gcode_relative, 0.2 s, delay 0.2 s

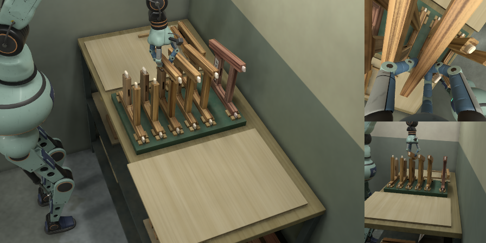R 485 -227 254, 7 -18 -98, -100 3 -8, 17, tips 0 -25 146, 4 11 141, -6 11 141. Base. Camera -32 -1434 1315, 32 62 -72, 92 -39 7

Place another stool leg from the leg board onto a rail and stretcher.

G91 G1 X0.0 Y0.0 Z0.0 A-0.2 B0.0 C0.1 S2.0
M100 (thumb) 0.0 -6.6 5.8
M100 (index) 3.8 5.9 6.7
M100 (middle) -3.4 5.7 6.1
